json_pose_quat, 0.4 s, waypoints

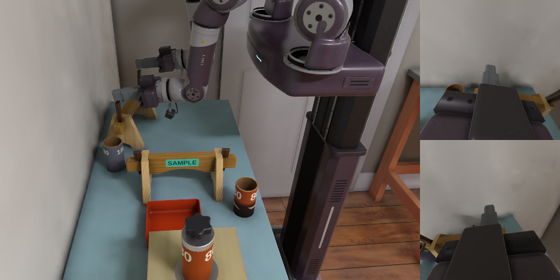R 477 -239 196, 96 -19 -18, -20 -98 -7, 0. L 525 -8 196, 96 -21 -18, -20 -98 7, 0. Base. Camera 381 890 644, -11 -82 -56, -99 11 4
{"right": {"position": [0.477, -0.239, 0.196], "rotation": [0.038, 0.762, -0.102, 0.638], "gripper": 0.000}, "left": {"position": [0.525, -0.008, 0.196], "rotation": [0.092, 0.767, -0.055, 0.633], "gripper": 0.000}, "base": [0.000, 0.000, 0.000]}

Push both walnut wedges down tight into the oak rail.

{"right": {"position": [0.476, -0.239, 0.188], "rotation": [0.037, 0.763, -0.105, 0.637]}, "left": {"position": [0.525, -0.008, 0.188], "rotation": [0.093, 0.762, -0.054, 0.639]}}
